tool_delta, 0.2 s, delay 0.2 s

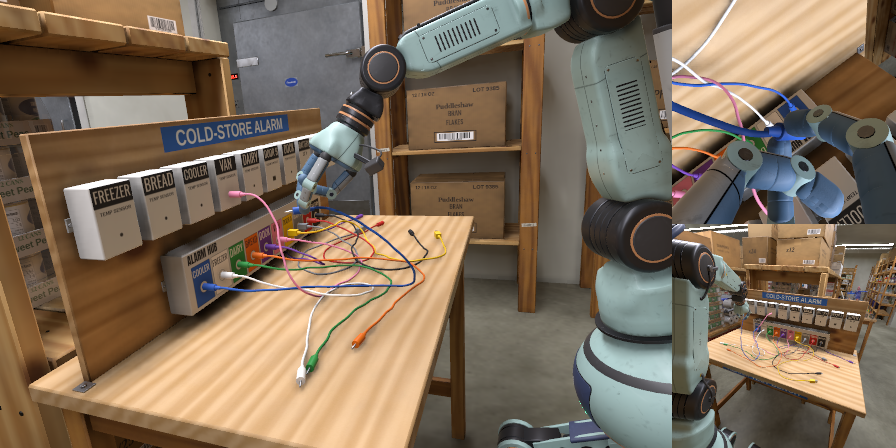R -64 160 725, -57 82 -11, -80 -58 -16, 17, tips 0 28 100, 11 3 142, -11 2 142. Base. Camera 371, -2 26 97, 100 8 0

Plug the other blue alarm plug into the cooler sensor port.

R444564502499481527485t500500501i484498491m517497490 B500500500
